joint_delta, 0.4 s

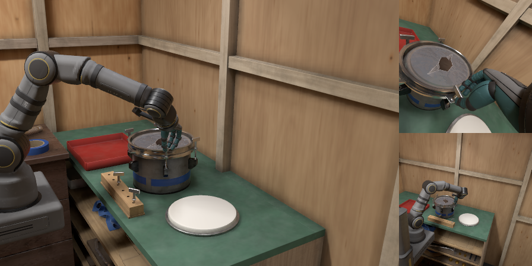R joints 23 22 -15 90 52 68 -75, 492 -143 177, -6 25 -97, 91 40 5, 14, tips 13 25 105, 20 52 105, 5 52 105. Torso joints 478. Base. Camera -51 -1180 618, 51 80 -32, 85 -53 2

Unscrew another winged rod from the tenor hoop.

R529597529355474649410498t499502499i500500500m500500500 B500500500
